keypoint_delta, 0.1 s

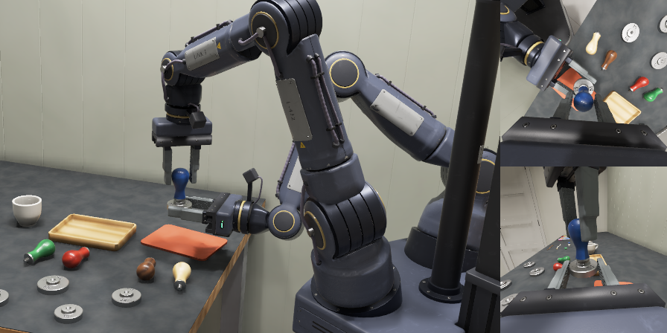R -107 571 1378, -97 0 23, 23 0 97, 50. L -106 507 1376, 1 100 0, -95 1 -32, 41. Camera 684, 2 33 95, 100 -7 0

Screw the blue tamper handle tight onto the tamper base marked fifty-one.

R500500500502499508498499492 L500500501511500496488500504
